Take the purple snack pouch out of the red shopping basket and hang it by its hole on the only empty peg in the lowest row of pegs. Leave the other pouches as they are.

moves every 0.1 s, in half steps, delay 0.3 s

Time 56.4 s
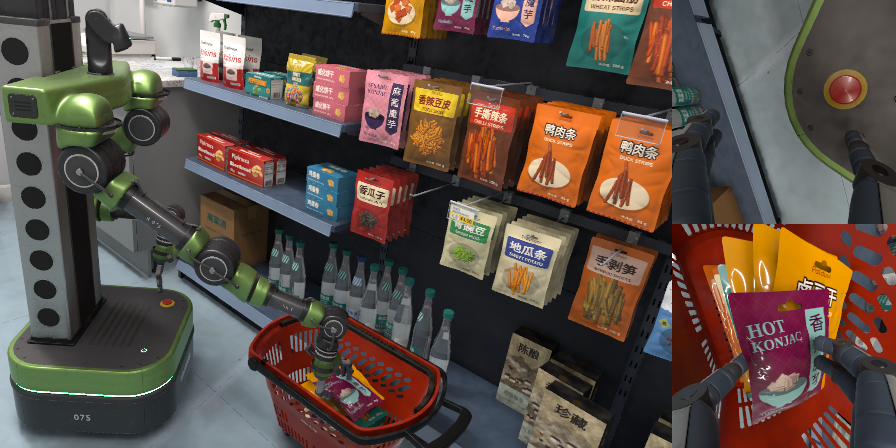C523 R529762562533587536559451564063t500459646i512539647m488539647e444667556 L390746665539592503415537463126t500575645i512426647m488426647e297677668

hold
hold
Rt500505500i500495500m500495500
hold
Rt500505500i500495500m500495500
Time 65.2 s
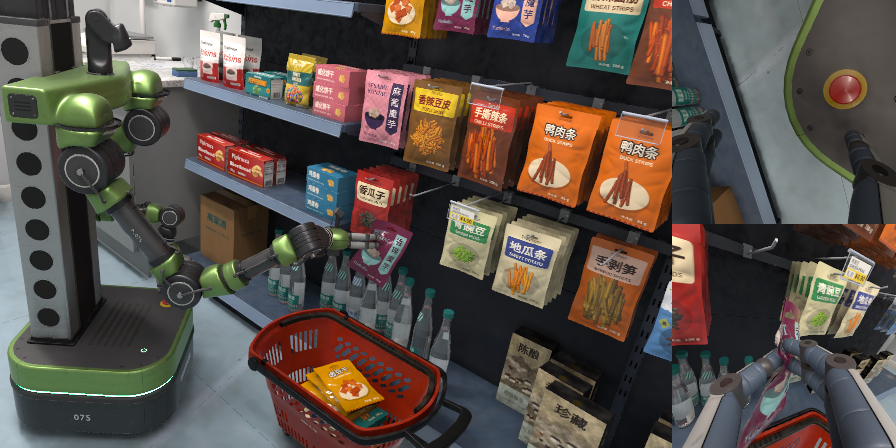C523 R545656594595508531532473409000t500493646i512507648m488508648e422688560 L390746665539592503415537463126t500575645i512426647m488426647e297677668

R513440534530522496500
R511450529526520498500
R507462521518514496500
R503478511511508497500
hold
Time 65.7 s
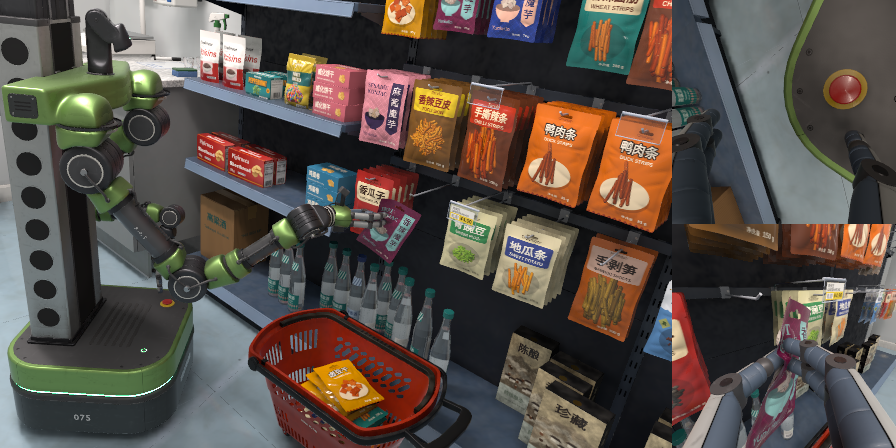C523 R549644601599502516516493402000t500494646i512508648m488508648e423687565 L390746665539592503415537463126t500575645i512426647m488426647e297677668

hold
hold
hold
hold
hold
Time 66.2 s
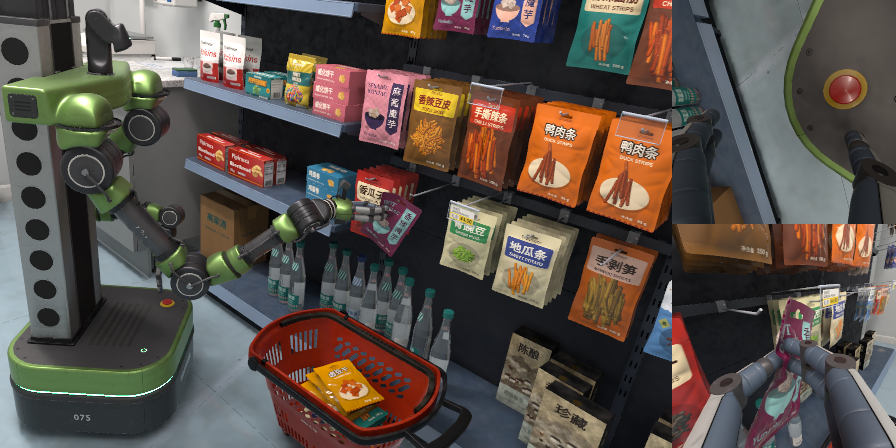C523 R549640603599500511511500401000t500494646i512508648m488508648e424686568 L390746665539592503415537463126t500575645i512426647m488426647e297677668

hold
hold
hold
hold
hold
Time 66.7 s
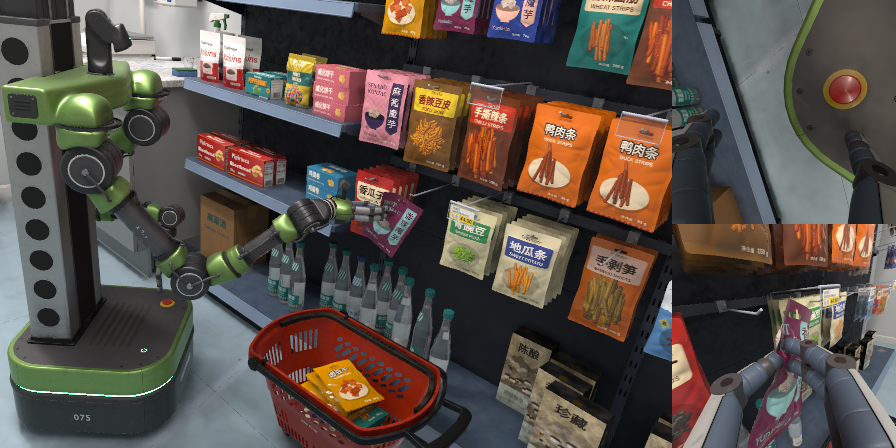C523 R549640603599500511511500401000t500494646i512508648m488508648e424686568 L390746665539592503415537463126t500575645i512426647m488426647e297677668

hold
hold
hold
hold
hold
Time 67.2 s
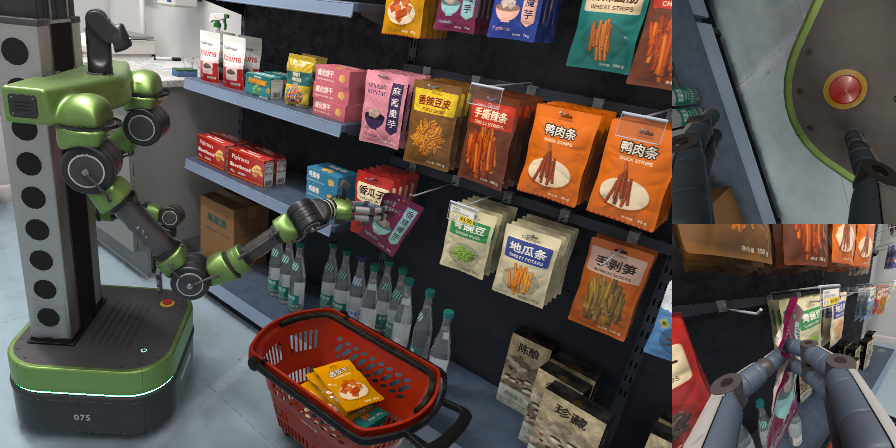C523 R549640603599500511511500401000t500494646i512508648m488508648e424686568 L390746665539592503415537463126t500575645i512426647m488426647e297677668

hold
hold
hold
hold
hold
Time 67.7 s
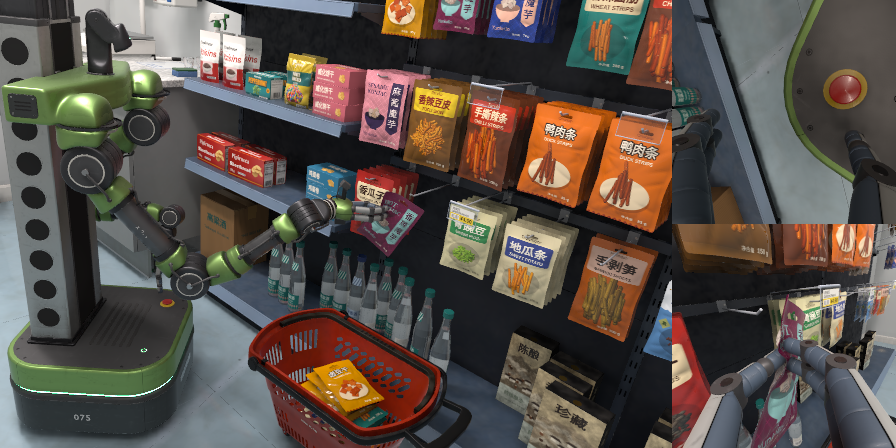C523 R549640603599500511511500401000t500494646i512508648m488508648e424686568 L390746665539592503415537463126t500575645i512426647m488426647e297677668

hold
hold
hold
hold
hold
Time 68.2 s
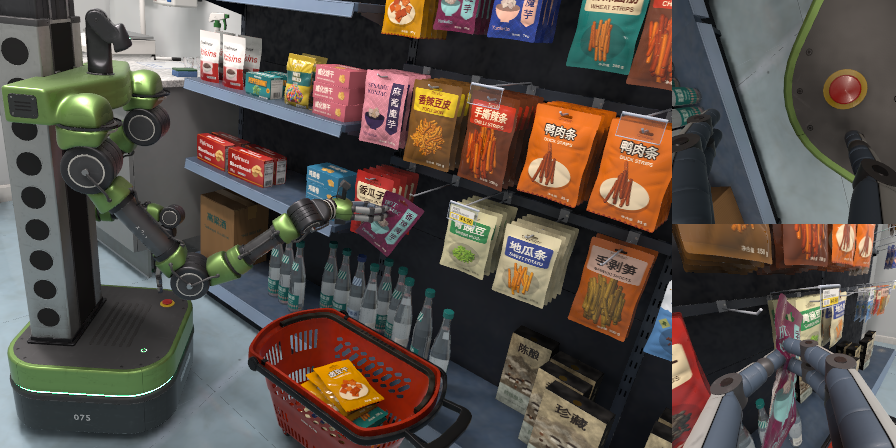C523 R549640603599500511511500401000t500494646i512508648m488508648e424686568 L390746665539592503415537463126t500575645i512426647m488426647e297677668

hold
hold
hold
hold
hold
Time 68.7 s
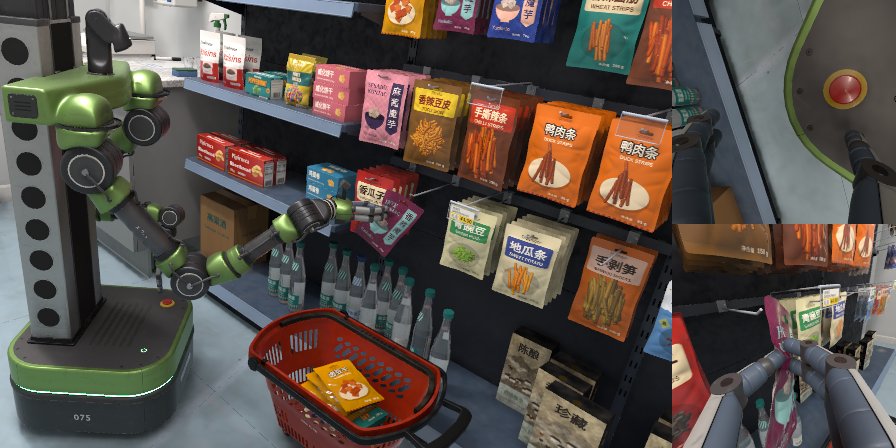C523 R549640603599500511511500401000t500495646i512508648m488508648e424686568 L390746665539592503415537463126t500575645i512426647m488426647e297677668

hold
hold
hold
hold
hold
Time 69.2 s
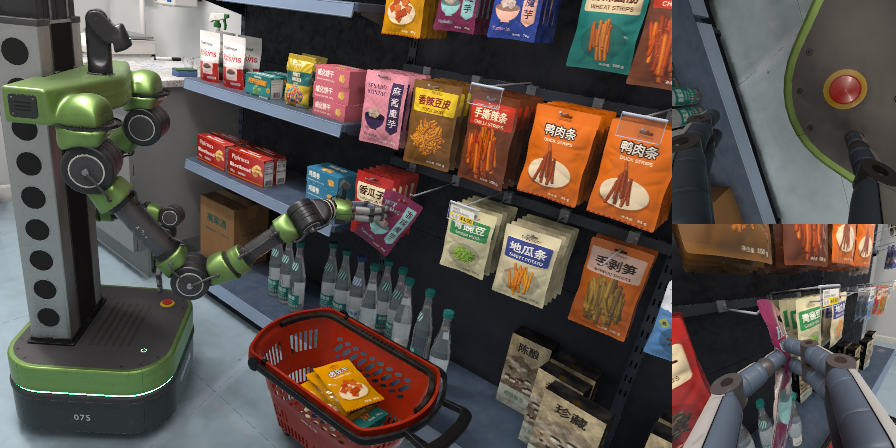C523 R549640603599500511511500401000t500495645i512508648m488508648e424686568 L390746665539592503415537463126t500575645i512426647m488426647e297677668

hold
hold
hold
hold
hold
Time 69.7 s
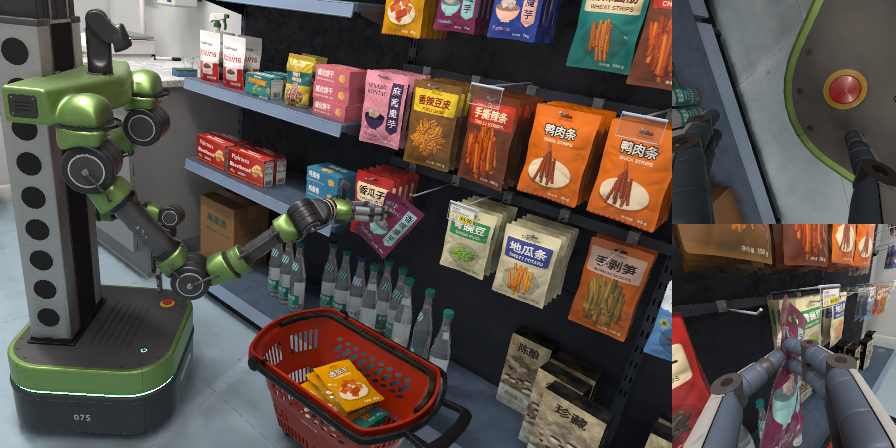C523 R549640603599500511511500401000t500495646i512509648m488508648e424686568 L390746665539592503415537463126t500575645i512426647m488426647e297677668

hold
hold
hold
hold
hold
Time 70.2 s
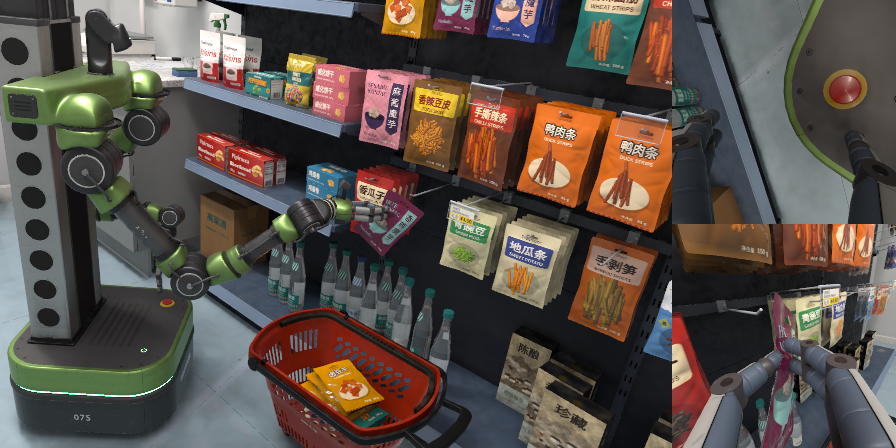C523 R549640603599500511511500401000t500495646i512509648m488508648e424686568 L390746665539592503415537463126t500575645i512426647m488426647e297677668

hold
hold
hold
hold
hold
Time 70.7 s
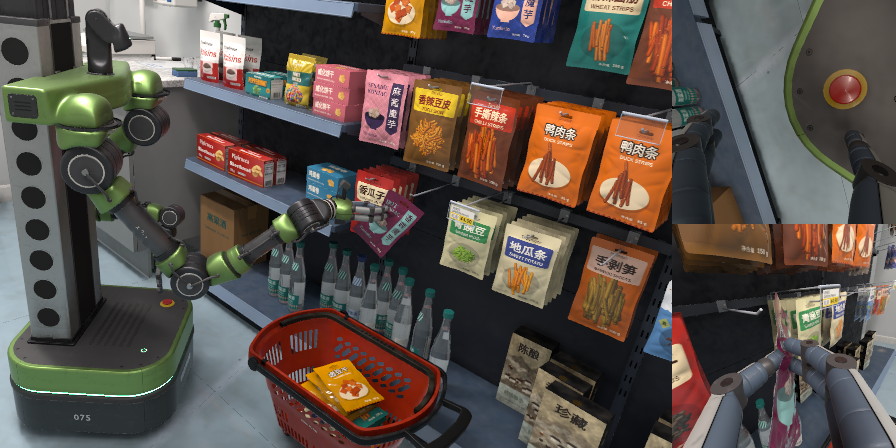C523 R549640603599500511511500401000t500495645i512509648m488509648e424686568 L390746665539592503415537463126t500575645i512426647m488426647e297677668

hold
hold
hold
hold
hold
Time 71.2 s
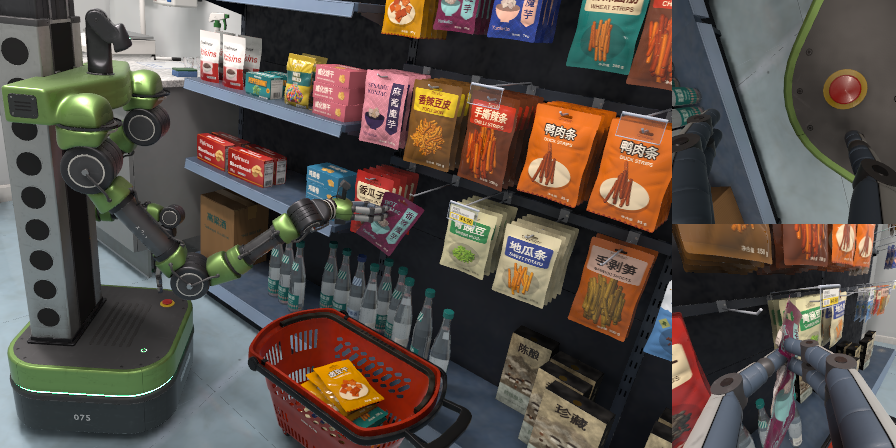C523 R549640603599500511511500401000t500495646i512508648m488509648e424686568 L390746665539592503415537463126t500575645i512426647m488426647e297677668

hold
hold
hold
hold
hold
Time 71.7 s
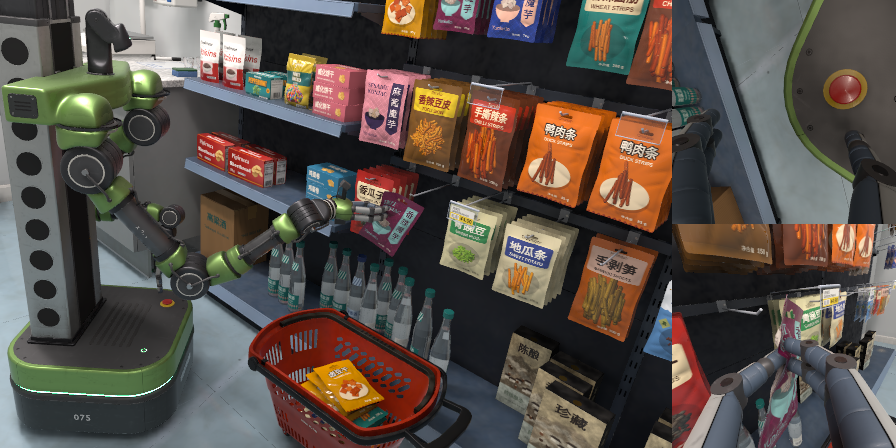C523 R549640603599500511511500401000t500495646i512508648m488508648e424686568 L390746665539592503415537463126t500575645i512426647m488426647e297677668

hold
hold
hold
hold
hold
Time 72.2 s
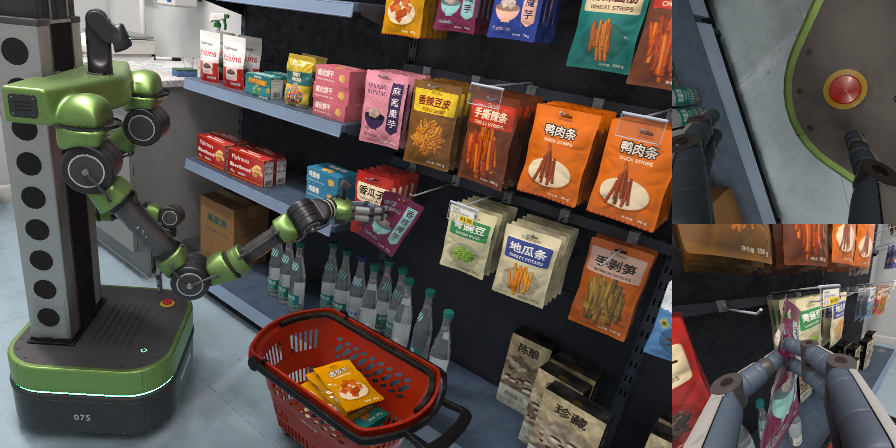C523 R549640603599500511511500401000t500495646i512508648m488508648e424686568 L390746665539592503415537463126t500575645i512426647m488426647e297677668

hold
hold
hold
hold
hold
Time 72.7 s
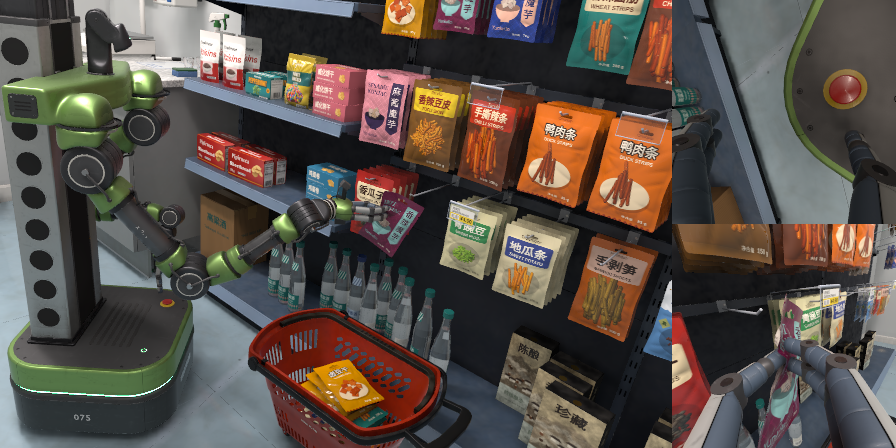C523 R549640603599500511511500401000t500495646i512508648m488508648e424686568 L390746665539592503415537463126t500575645i512426647m488426647e297677668

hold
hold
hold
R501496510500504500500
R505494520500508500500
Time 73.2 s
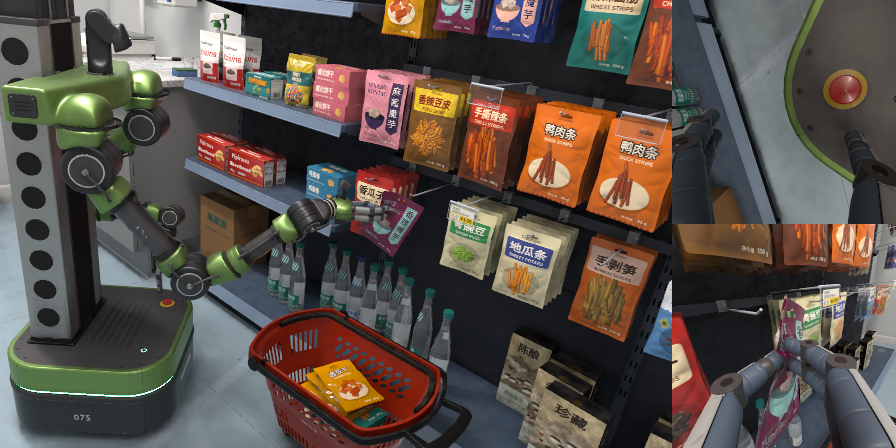C523 R549640603599500511511500401000t500495646i512508648m488508648e424686568 L390746665539592503415537463126t500575645i512426647m488426647e297677668

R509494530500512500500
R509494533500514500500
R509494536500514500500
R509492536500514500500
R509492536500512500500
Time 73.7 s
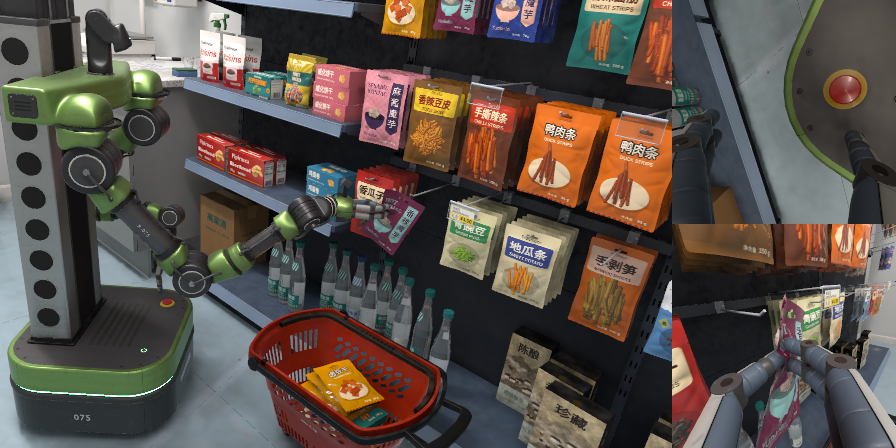C523 R551640606600500507507500400000t500495646i512508648m488508648e424685570 L390746665539592503415537463126t500575645i512426647m488426647e297677668

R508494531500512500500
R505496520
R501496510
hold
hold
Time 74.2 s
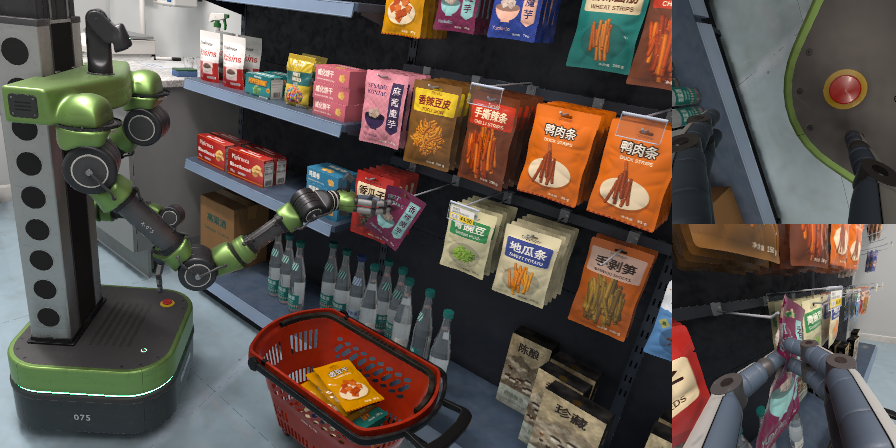C523 R553639613600500498498499400000t500495646i512508648m488508648e426683575 L390746665539592502415537463126t500575645i512426647m488426647e297677668

hold
hold
R507500507
R515500516
R521502522
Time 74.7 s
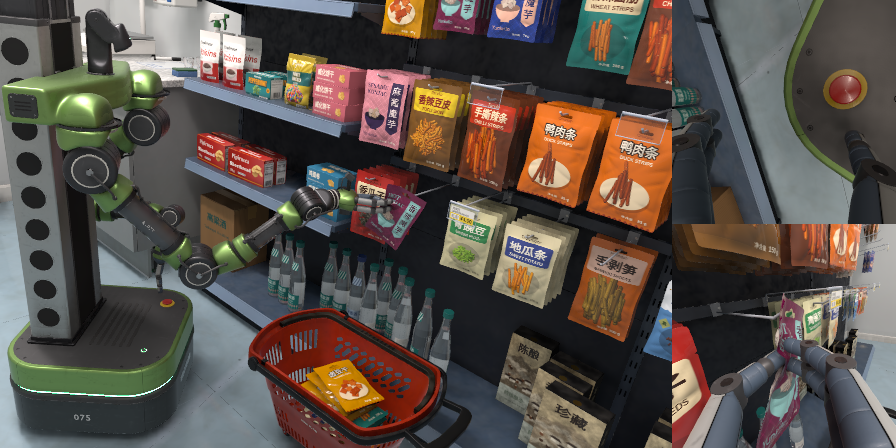C523 R553639614600500496496500400000t500495646i512508648m488508648e426683576 L390746665539592502415537463126t500575645i512426647m488426647e297677668

R522502523
R522506523
R522510523500500497500
R524512522496498493500
R526514519490496490500
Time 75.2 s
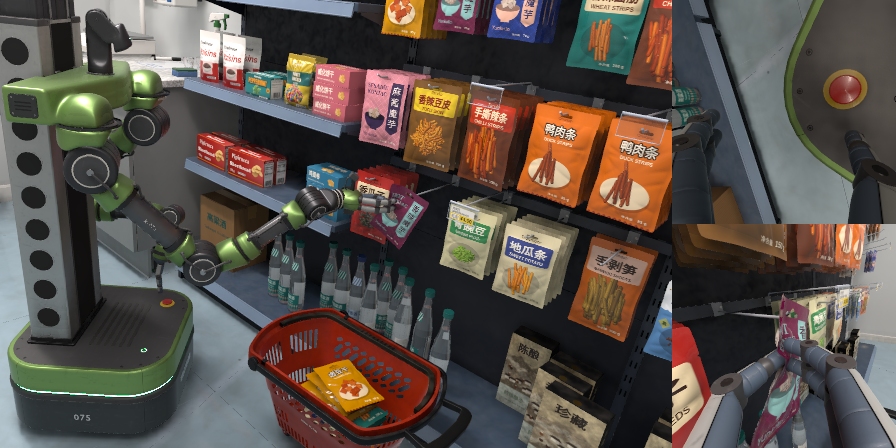C523 R557640617600500496496499400000t500495646i512508648m488508648e428681578 L390746665539592502415537463126t500575645i512426647m488426647e297677668

R529514516486494486500
R529514516483492483500
R528512515483492483500
R522510512486494486500
R515506507
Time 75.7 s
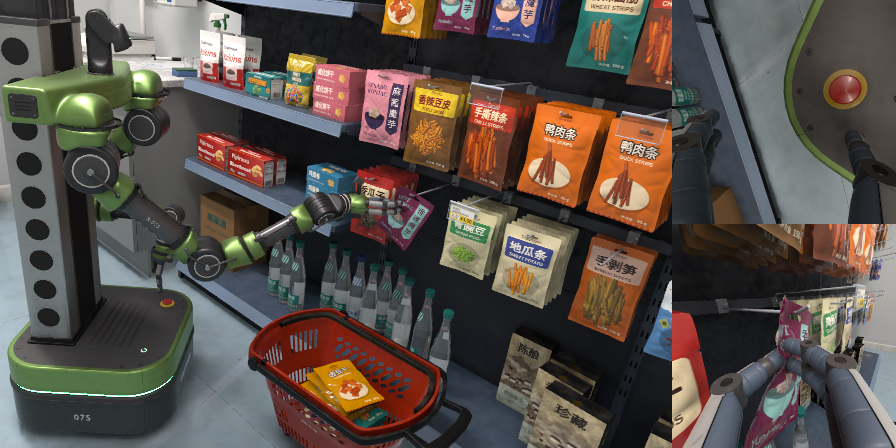C523 R562642621600494499498494400000t500494646i512508648m488508648e430678580 L390746665539592502415537463126t500575645i512426647m488426647e297677668

R507500504497498494500
hold
hold
hold
hold
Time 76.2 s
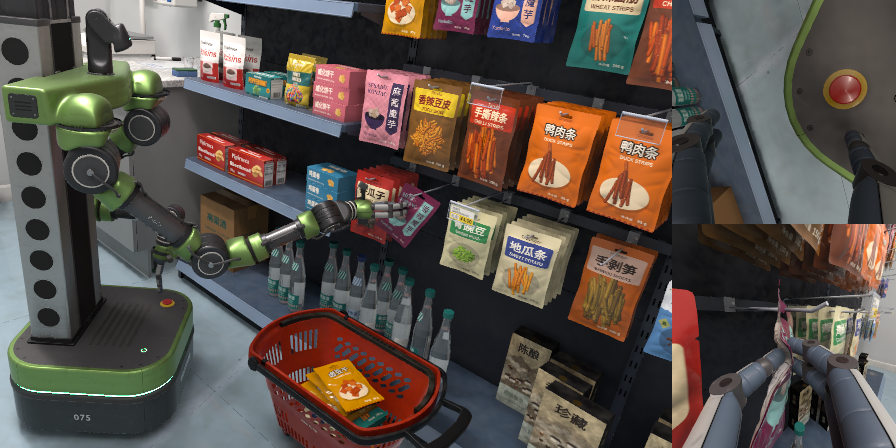C523 R566644624599486503501487401000t500493646i512511649m488509648e433676580 L390746665539592502415537463126t500575645i512426647m488426647e297677668

hold
hold
hold
hold
hold
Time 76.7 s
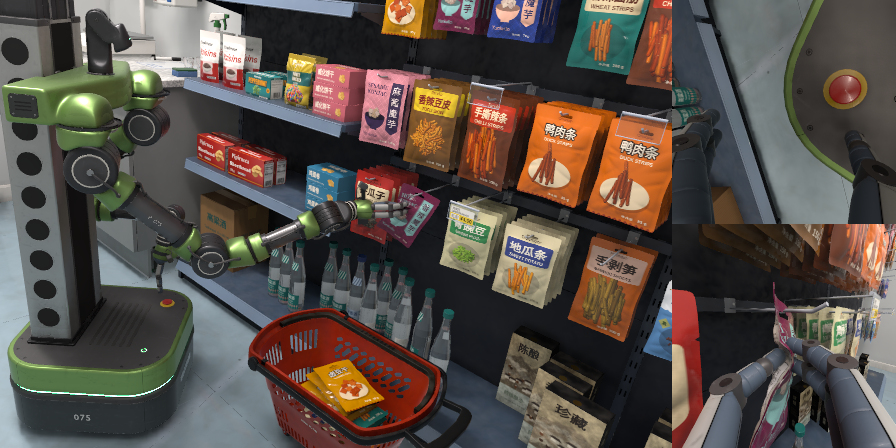C523 R566644624599486503501487401000t500493646i512511649m488509648e433676580 L390746665539592502415537463126t500575645i512426647m488426647e297677668

hold
hold
hold
hold
hold
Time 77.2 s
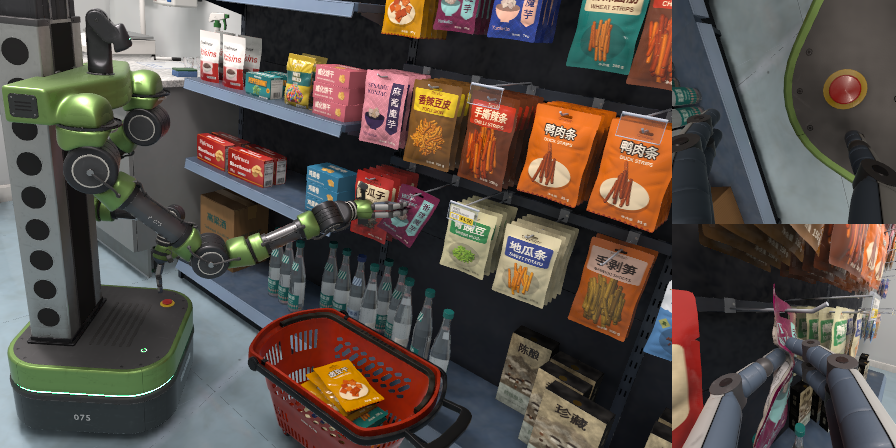C523 R566644624599486503501487401000t500493646i512510649m488509648e433676580 L390746665539592502415537463126t500575645i512426647m488426647e297677668

hold
hold
hold
hold
hold
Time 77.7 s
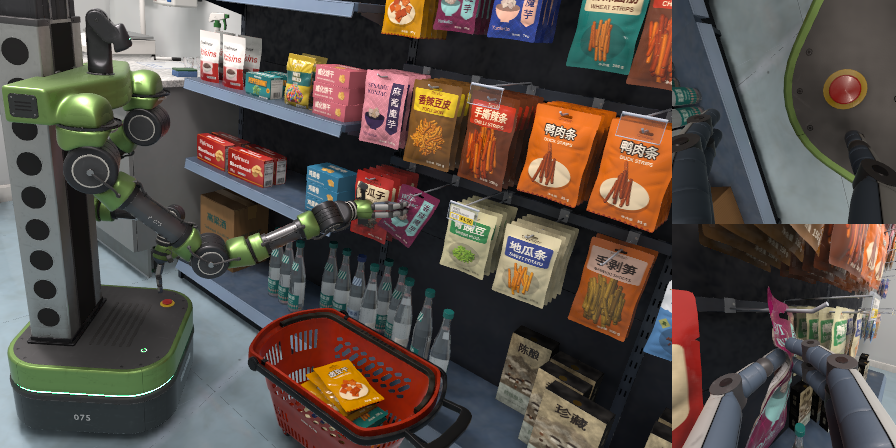C523 R566644624599486503501487401000t500493646i512510649m488509648e433676580 L390746665539592502415537463126t500575645i512426647m488426647e297677668

hold
hold
hold
hold
hold
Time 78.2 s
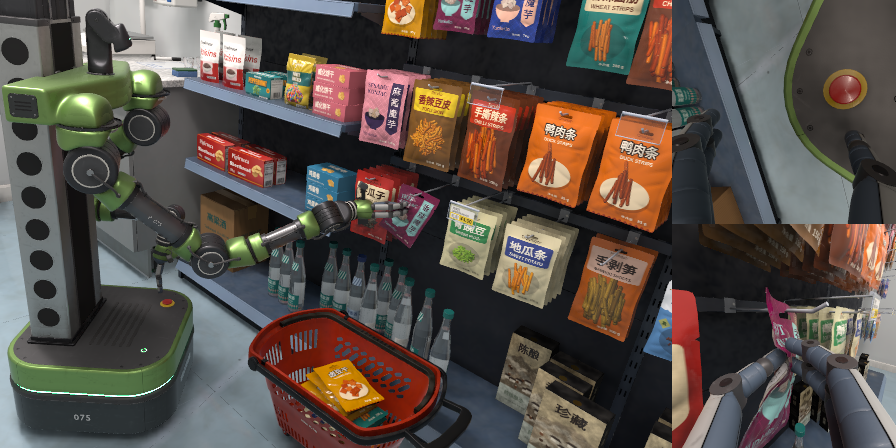C523 R566644624599486503501487401000t500493646i512510649m488509648e433676580 L390746665539592502415537463126t500575645i512426647m488426647e297677668

hold
hold
hold
hold
hold
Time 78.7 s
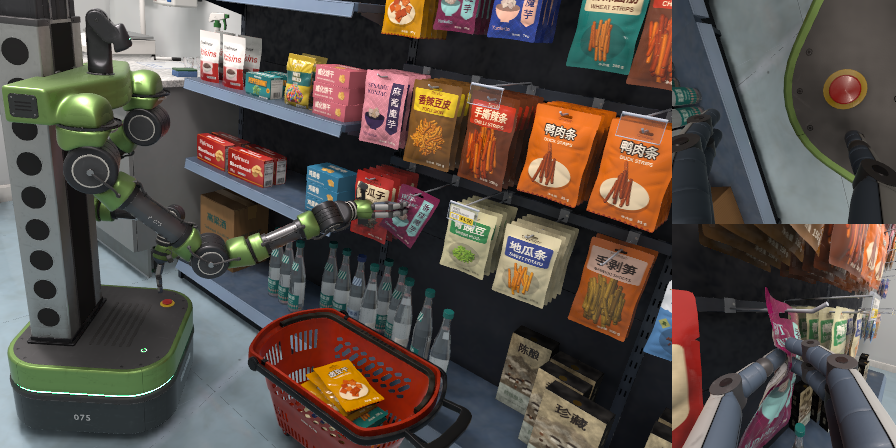C523 R566644624599486503501487401000t500493646i512510649m488508648e433676580 L390746665539592502415537463126t500575645i512426647m488426647e297677668

Rt500503498i500495497m500496498
Rt500491499i500505498m500507498
Rt500483499i500513498m500514498
Rt500483500i500514499m500516499
Rt500488500
